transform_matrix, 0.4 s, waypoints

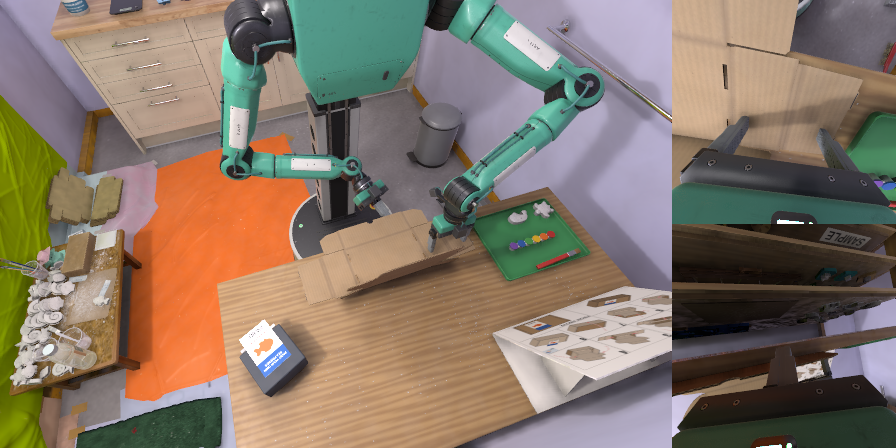R 338 60 -15, 84 35 -40, -39 92 -1, 0. L 500 183 16, 13 0 -99, -2 100 0, 100. Base. Camera 874 -264 896, -52 14 -84, 30 95 -3
right matrix: -0.367 -0.391 0.844 0.338 -0.166 0.920 0.354 0.060 -0.915 -0.010 -0.403 -0.015; gripper: 0.000
left matrix: -0.991 -0.021 0.135 0.500 -0.021 1.000 0.004 0.183 -0.135 0.001 -0.991 0.016; gripper: 0.100
base: 0.000 0.000 0.000

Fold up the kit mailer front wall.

right matrix: -0.370 -0.392 0.842 0.347 -0.167 0.920 0.355 0.061 -0.914 -0.009 -0.405 0.025
left matrix: -0.991 -0.013 0.132 0.500 -0.013 1.000 0.003 0.183 -0.132 0.002 -0.991 0.003
